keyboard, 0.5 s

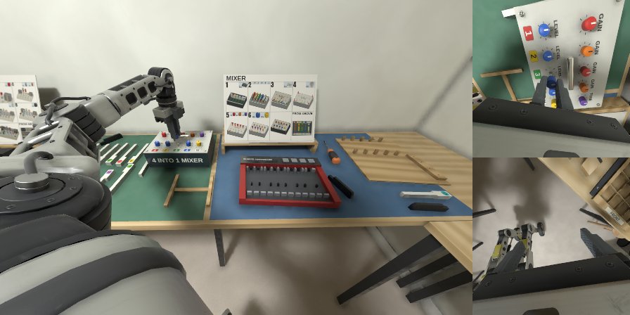R 475 208 -156, 0 100 0, 77 0 -64, 110. L -247 314 569, 0 100 0, 34 0 94, 18. Base. Head 40 37. Camera 455, 0 61 80, 100 0 0

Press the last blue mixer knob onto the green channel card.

L> d1 f41 s2 q2 x18
